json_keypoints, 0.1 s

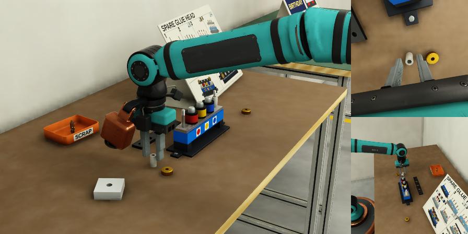R 592 -104 36, 0 0 -100, -97 24 0, 30. Camera 205 878 573, 29 -87 -39, -95 -31 -1
{"arm": {"points": [592.5, -104.1, 155.7, 616.6, -109.8, 35.7, 568.2, -98.0, 35.8]}}

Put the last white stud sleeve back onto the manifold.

{"arm": {"points": [592.3, -103.7, 144.5, 616.7, -109.6, 24.6, 568.3, -97.8, 24.5]}}
